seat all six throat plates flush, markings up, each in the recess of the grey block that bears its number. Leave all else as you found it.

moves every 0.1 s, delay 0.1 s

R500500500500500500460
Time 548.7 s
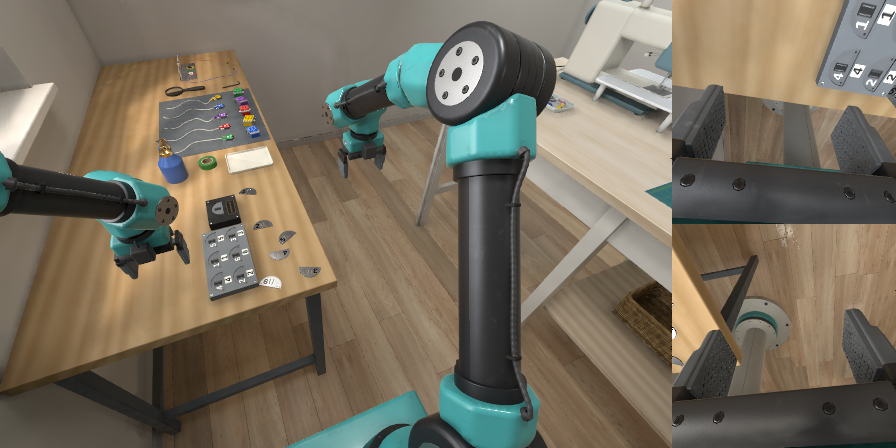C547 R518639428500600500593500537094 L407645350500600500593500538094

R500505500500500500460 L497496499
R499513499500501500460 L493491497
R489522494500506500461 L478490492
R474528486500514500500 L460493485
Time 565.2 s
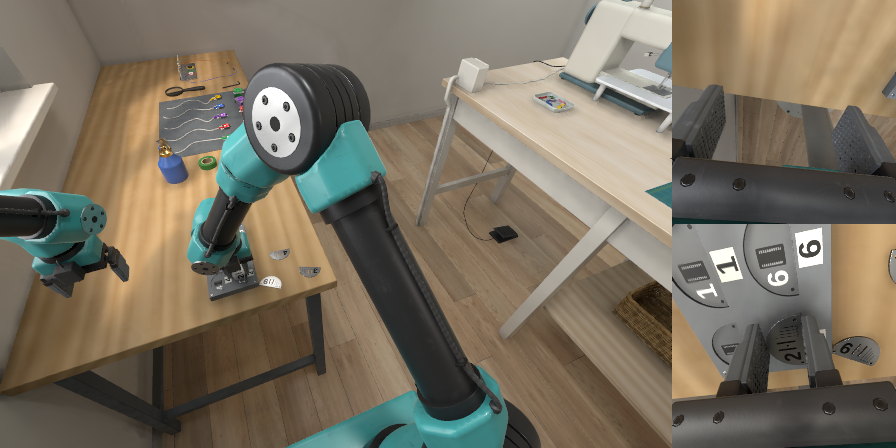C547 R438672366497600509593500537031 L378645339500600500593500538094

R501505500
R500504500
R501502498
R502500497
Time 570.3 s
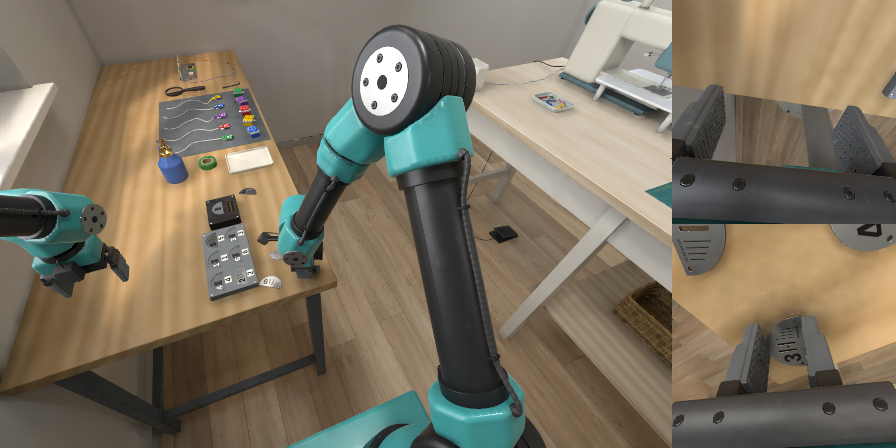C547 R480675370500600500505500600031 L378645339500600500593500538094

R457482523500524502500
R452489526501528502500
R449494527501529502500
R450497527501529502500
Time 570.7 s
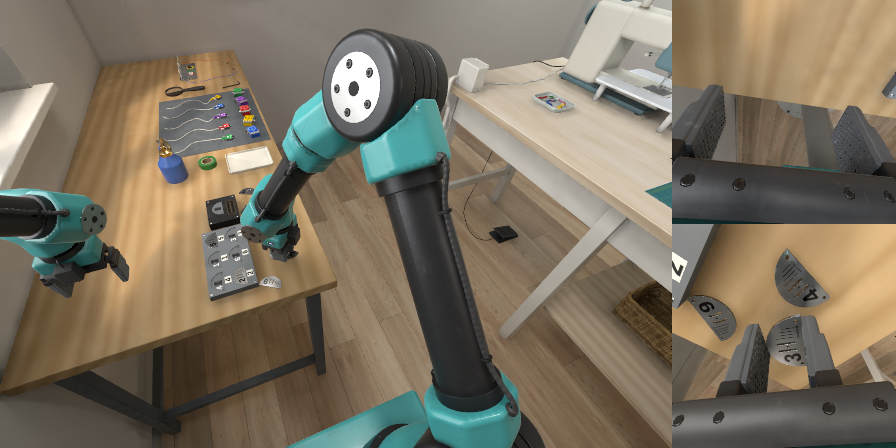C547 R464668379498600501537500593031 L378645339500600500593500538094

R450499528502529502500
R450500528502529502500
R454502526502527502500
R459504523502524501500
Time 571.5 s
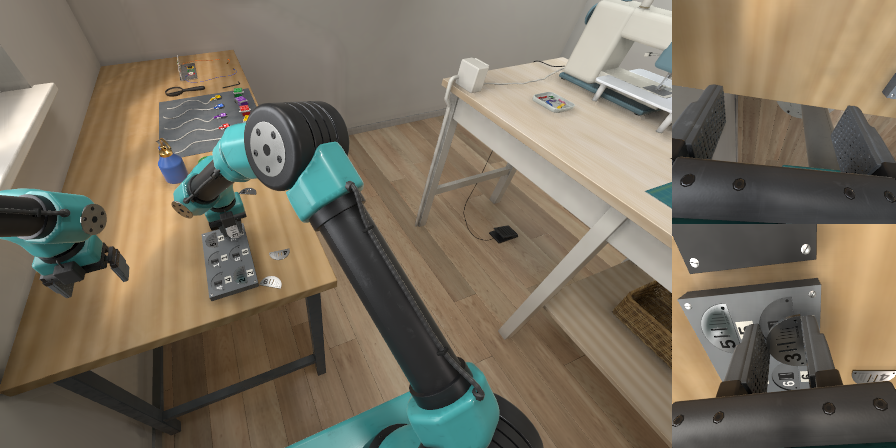C547 R426670399496600508591500541031 L378645339500600500593500538094

R498504501
hold
hold
R501503500
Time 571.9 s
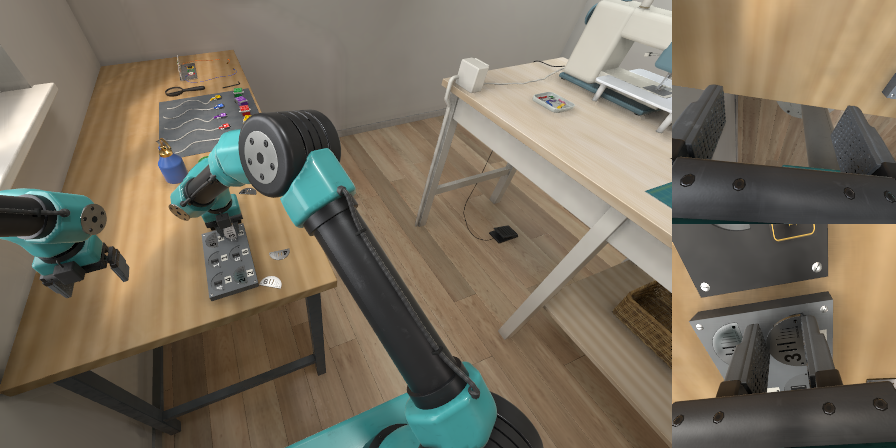C547 R424672400496600509592500538031 L378645339500600500593500538094

R501505500
R501505500
R501503500
R501502499
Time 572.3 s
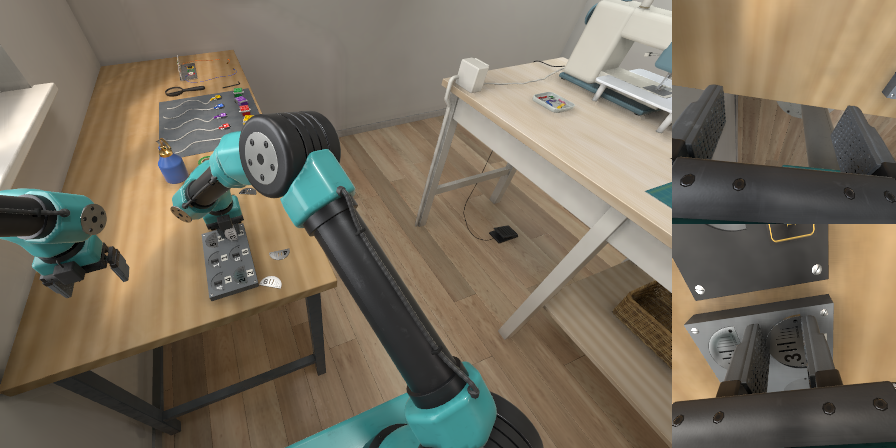C547 R425674400496600509592500538031 L378645339500600500593500538094

R502501497
R502501496
R502501497
R501501498
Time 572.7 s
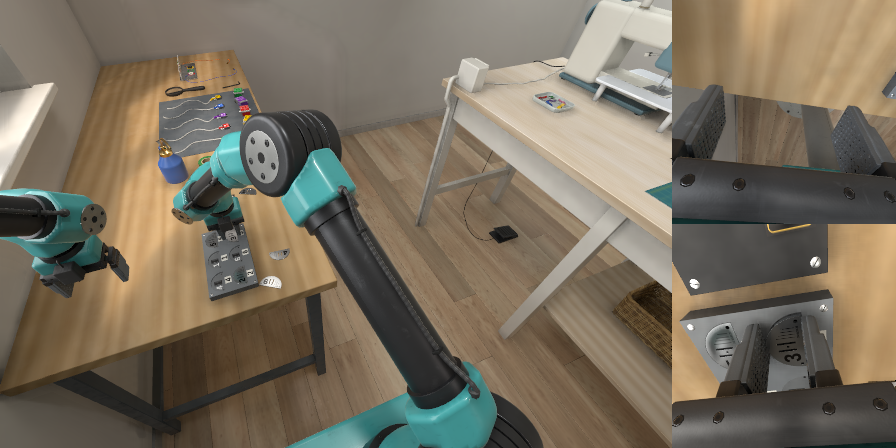C547 R425674399496600509592500538031 L378645339500600500593500538094

R501501499
hold
hold
R501501499499500500511
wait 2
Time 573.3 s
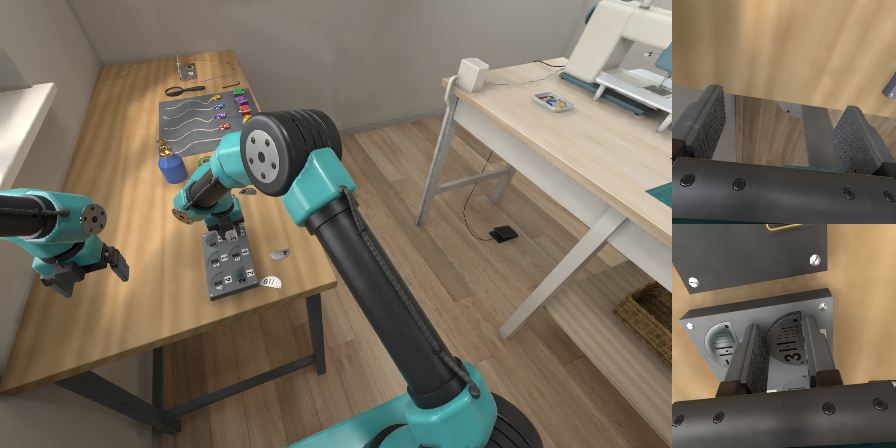C547 R425674399496600508593500538036 L378645339500600500593500538094

hold
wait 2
R501494502501500500526
R501486506501501500500
R500482522503506501500
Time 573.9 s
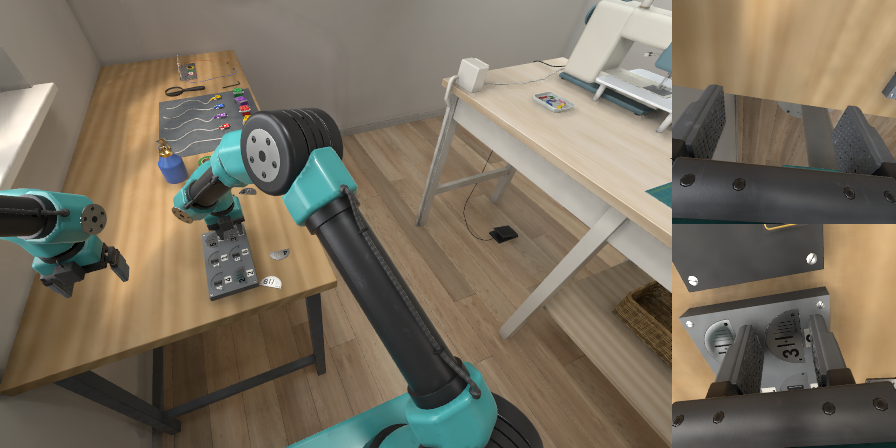C547 R426671400496600509593500537051 L378645339500600500593500538094

R501483540505511502500
R502488552507513502500
R502493559509515502500
R502499560509516501500
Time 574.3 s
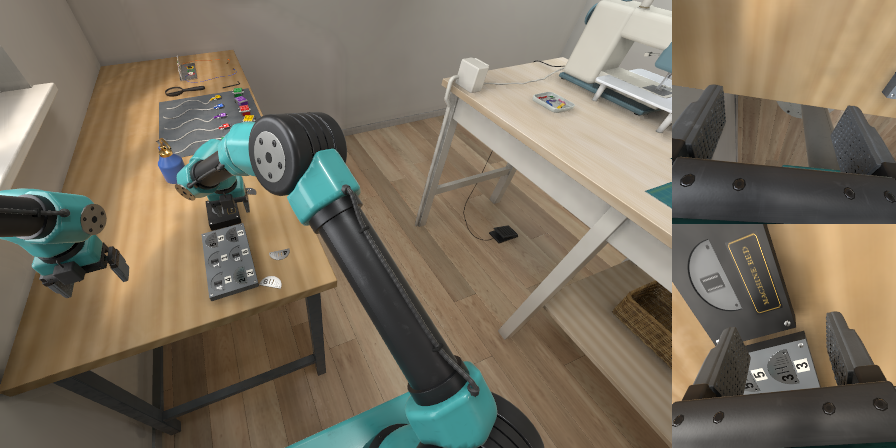C547 R426665421496598519598500519068 L378645339500600500593500538094

R503502561509516501500
R503506557509514500500
R503509550508513500500
R501512533506509500500
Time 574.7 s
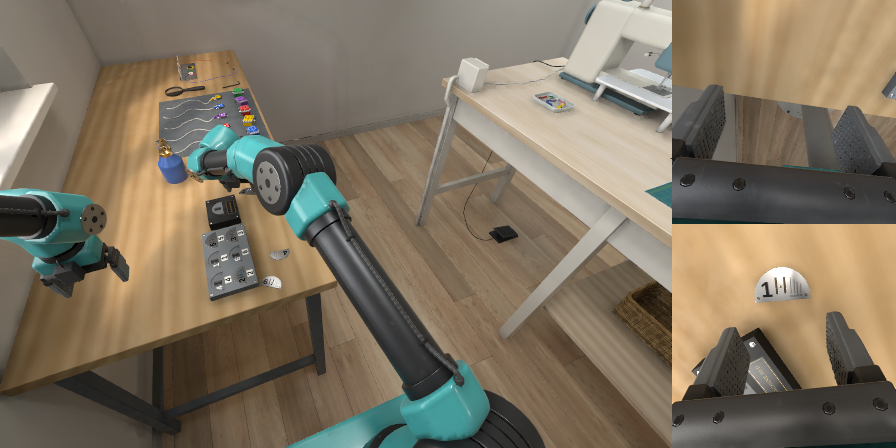C547 R427667446501595531600500496068 L378645339500600500593500538094

R501513516504504500500
R500508506
hold
hold
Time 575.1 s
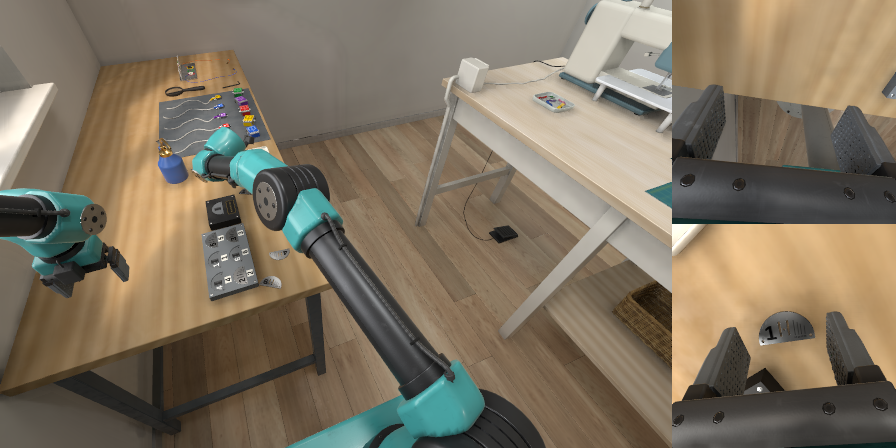C547 R427671450502594534600500493068 L378645339500600500593500538094

hold
R499504500
R499508500
R500511500
R500511500
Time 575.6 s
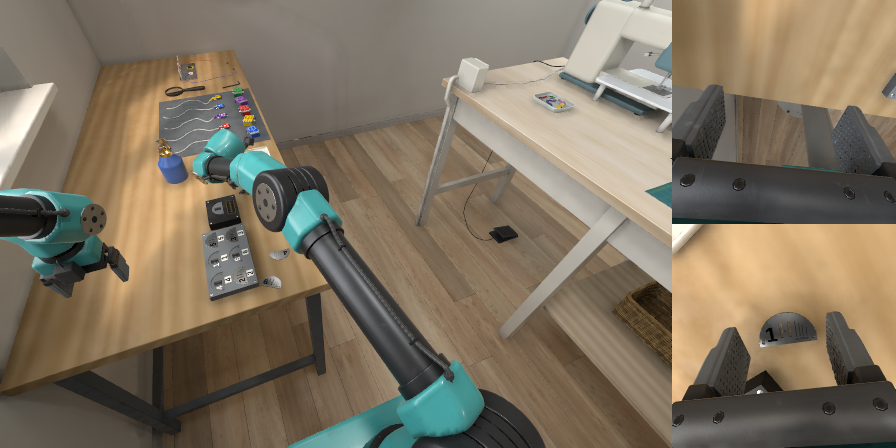C547 R427673450502594534600500493068 L378645339500600500593500538094

R500510500
R500506500
R500503500
hold
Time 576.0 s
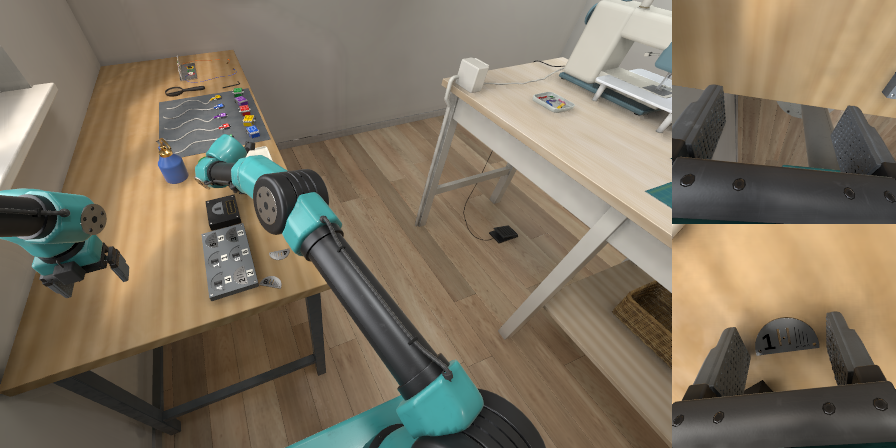C547 R427676450502594534600500493068 L378645339500600500593500538094

R500500500500500500478
hold
hold
hold
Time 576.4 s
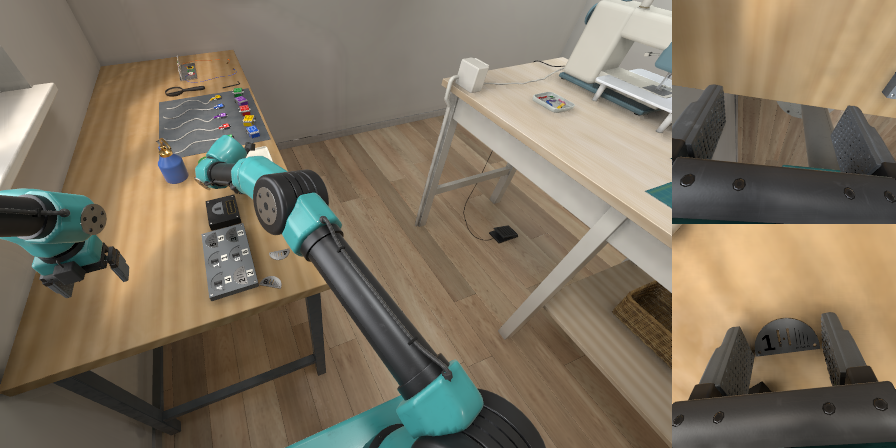C547 R427676450502594534600500493058 L378645339500600500593500538094

hold
hold
R500491499
R499482497500498500500
R497474485499488500500
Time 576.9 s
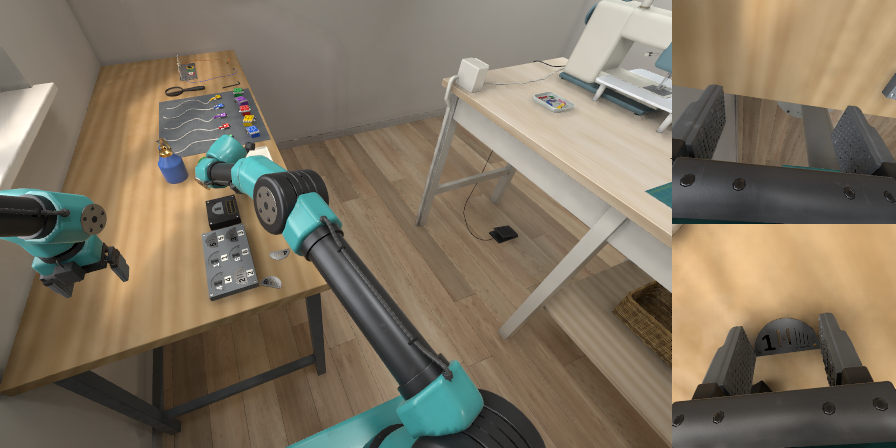C547 R427674450502594535600500493057 L378645339500600500593500538094

R496471472498477500500
R496473460498468500500
R494483449497461499500
R494490444497458499500
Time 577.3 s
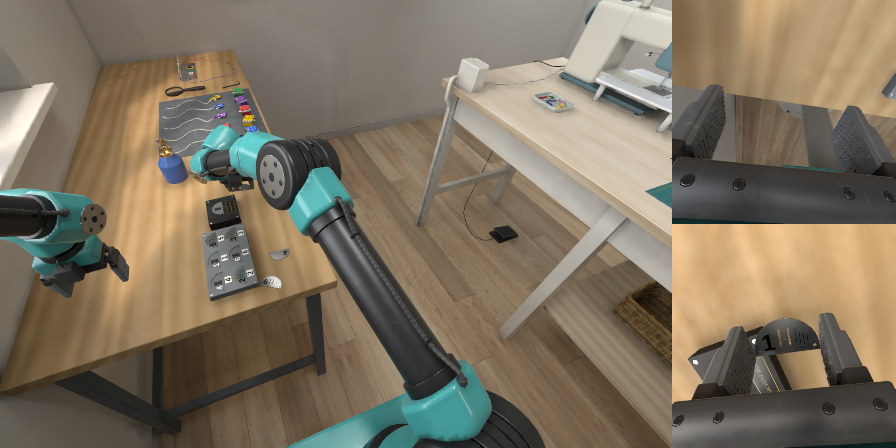C547 R426664438492594532597500525057 L378645339500600500593500538094

R494494442497456498500
R495497444497456498500
R494499442497455498500
R495501443498455497500
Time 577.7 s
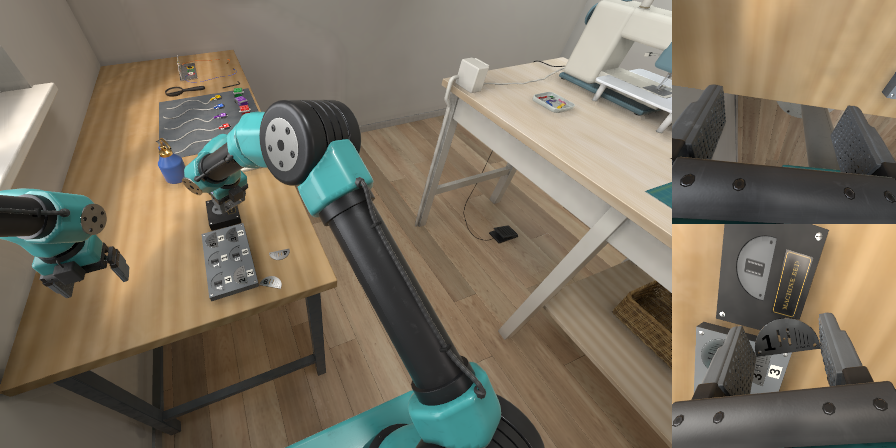C547 R423660414478596518562499579057 L378645339500600500593500538094

R495503444498456497500
R496507446498458497500
R496509451499462498500
R497513460500469498500
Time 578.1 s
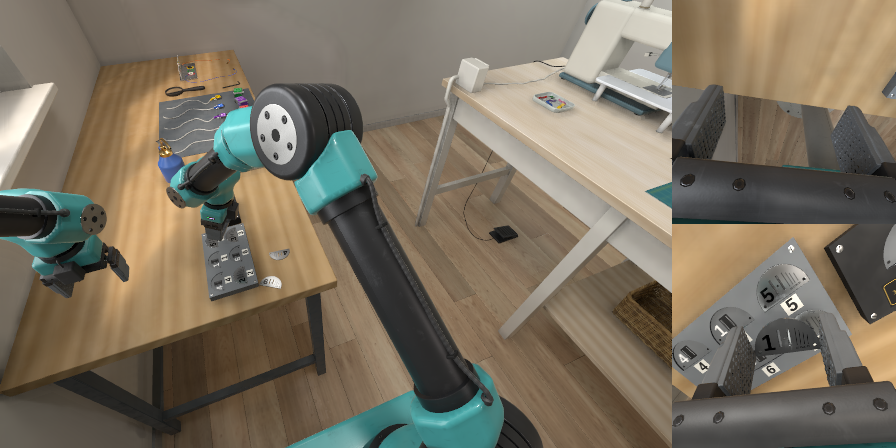C547 R422662387476597499493499600057 L378645339500600500593500538094

R498516470500476498500
R499517482499485499500
R499513492
R500508498500499500500
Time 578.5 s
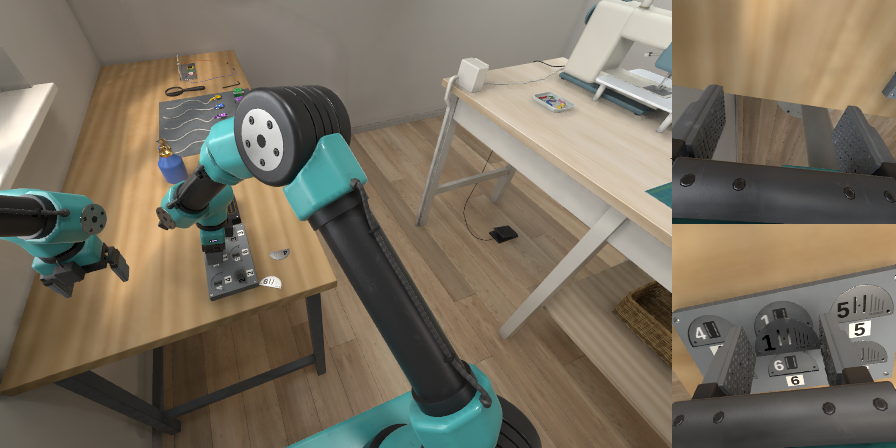C547 R421668376479598492464500593057 L378645339500600500593500538094

hold
hold
hold
R499503500
R498505500
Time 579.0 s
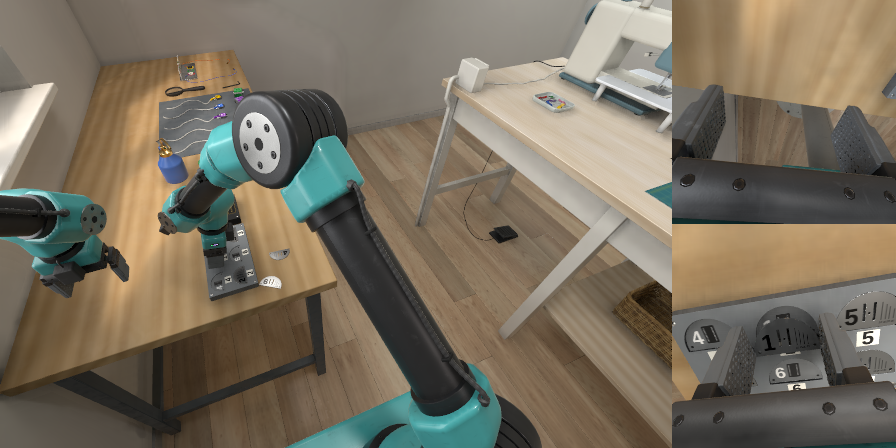C547 R421670375479597492463500593057 L378645339500600500593500538094

R499505501
R500504501
R498502499
R496500498
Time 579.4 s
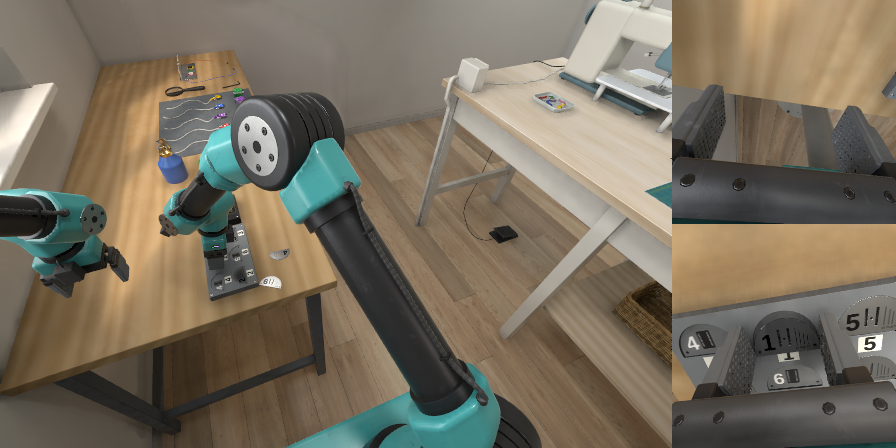C547 R420672375479598492463500593057 L378645339500600500593500538094

R496500498
R497500499
hold
hold
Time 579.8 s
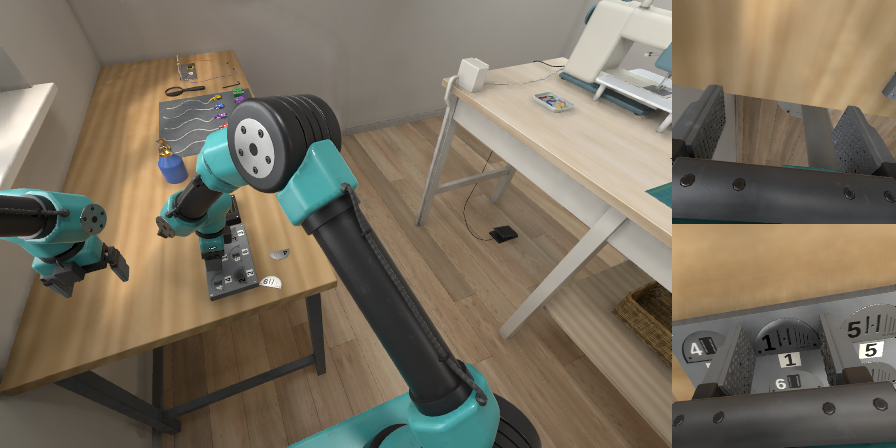C547 R419672375480598492463500593057 L378645339500600500593500538094

R499500500500500501511
hold
R500500500500500500500
hold
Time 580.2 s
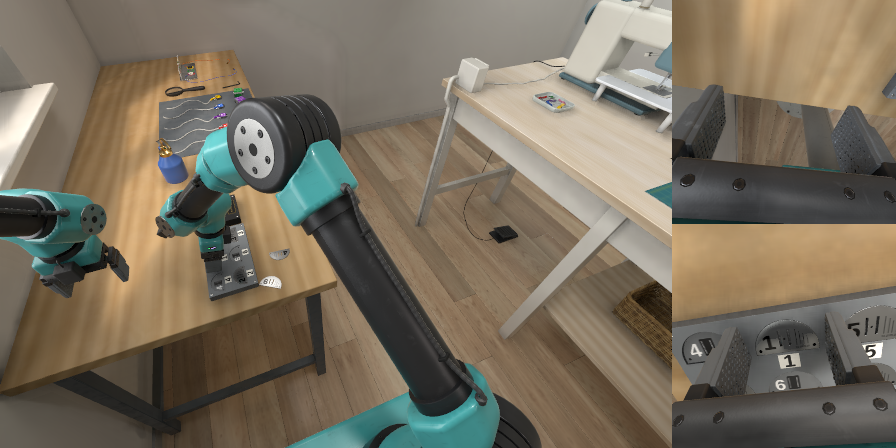C547 R419672375479597492463500593068 L378645339500600500593500538094

hold
R500500500
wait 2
R504494501500500499474
R511489502
R528488505501502496500
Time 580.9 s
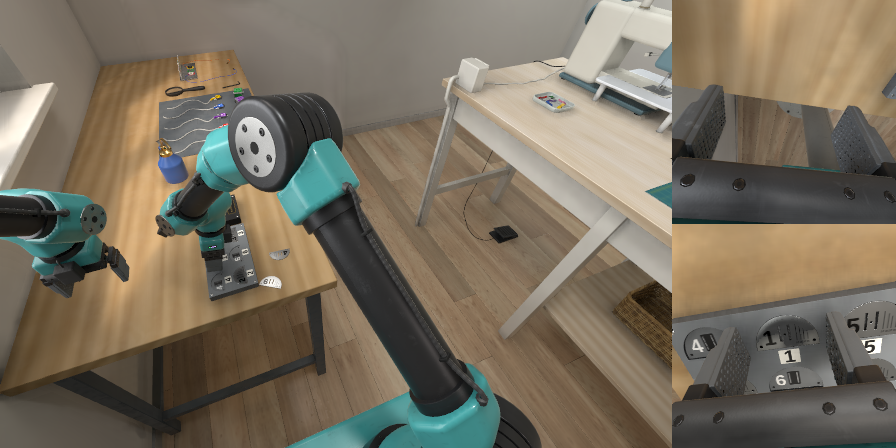C547 R421670375480598492463500593059 L378645339500600500593500538094

R544492508503503493500
R556495510503504492500
R560500511503504491500
R558504510503503491500
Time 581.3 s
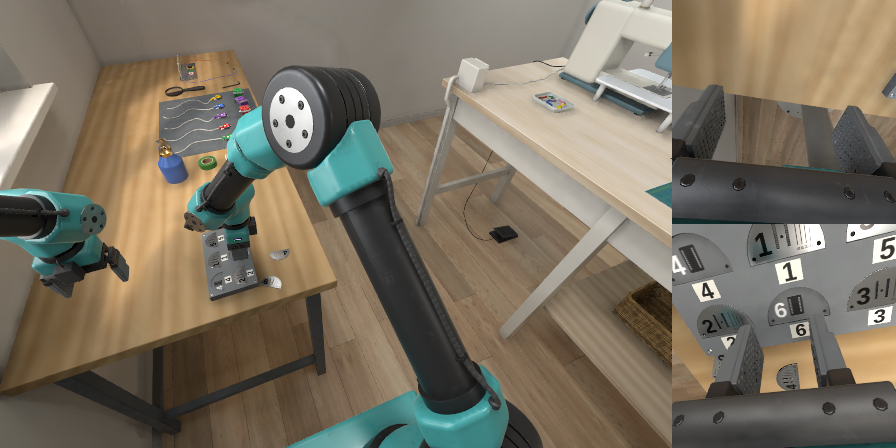C547 R444668380491600497468500595042 L378645339500600500593500538094

R551507509502503492500
R535510506502503494500
R518511503
R506508501
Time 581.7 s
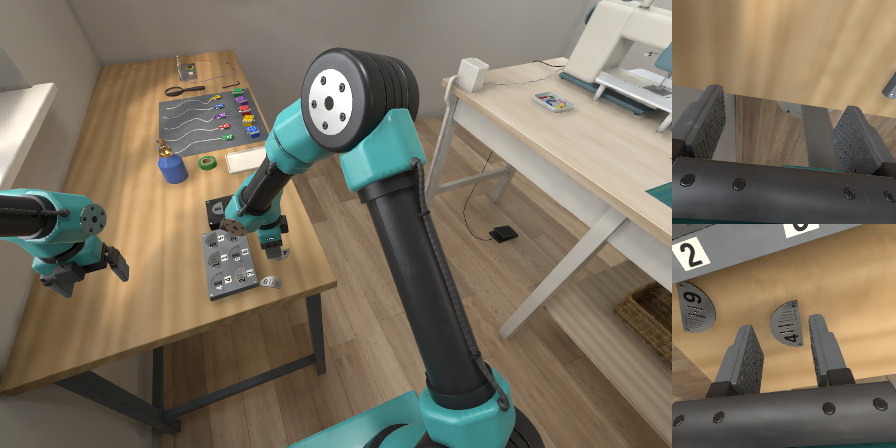C547 R460672382499600500472500596042 L378645339500600500593500538094

R501503500500500499500
hold
R500500500
hold
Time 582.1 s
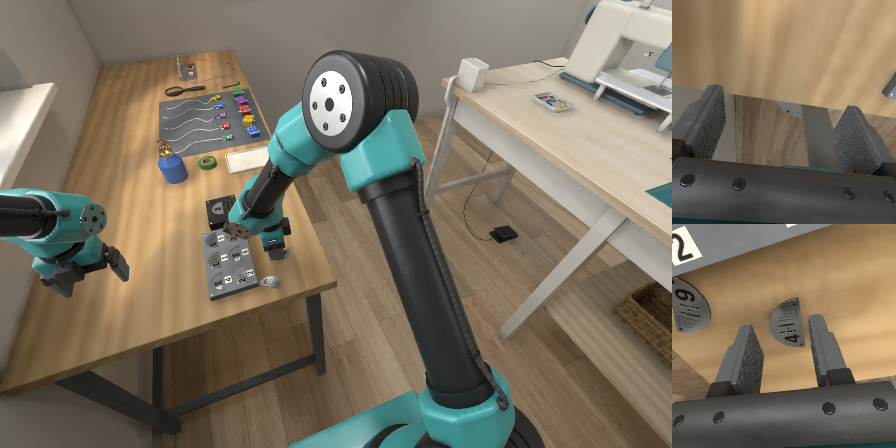C547 R460672382500600500472500596042 L378645339500600500593500538094

R500504500
R500508500
R500511500
R500511500
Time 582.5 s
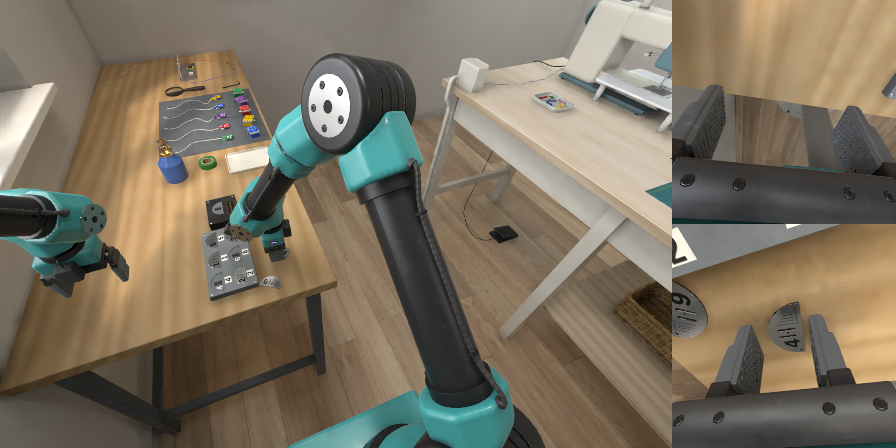C547 R460675383500600500472500596042 L378645339500600500593500538094

R500510500
R500506500
R500503500
hold
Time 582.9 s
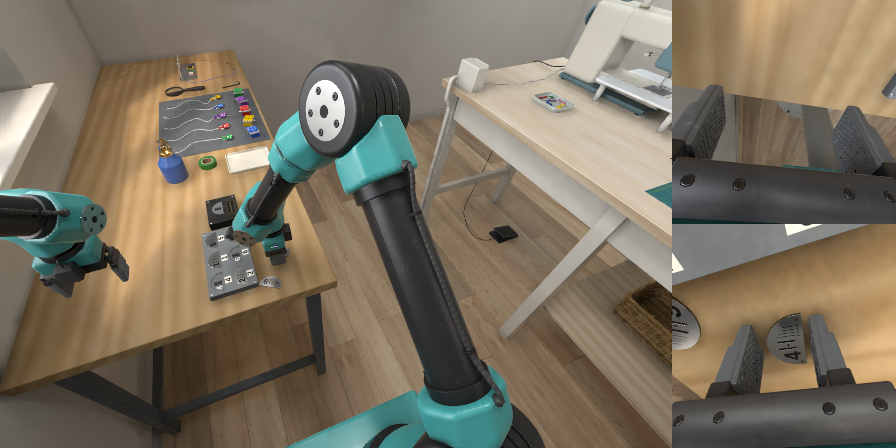C547 R460678382500600500472500596042 L378645339500600500593500538094

R500501500
R500500500500500500478
hold
hold
